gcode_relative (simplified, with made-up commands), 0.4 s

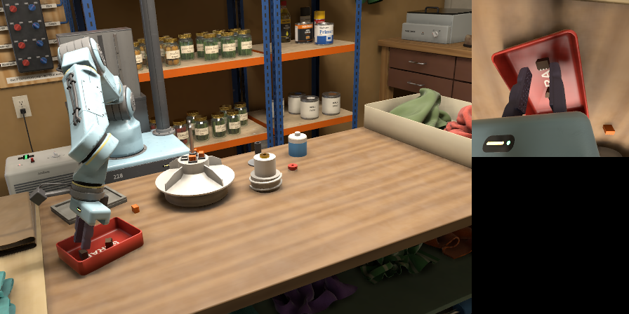R 709 -212 46, 10 -33 -94, -96 -28 0, 27. Base. Camera 1591 -224 521, -86 37 -37, 42 91 -6

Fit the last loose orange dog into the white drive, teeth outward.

G91 G1 X-36.7 Y34.4 Z40.0 A0.0 B-0.1 C-0.8 S26.7
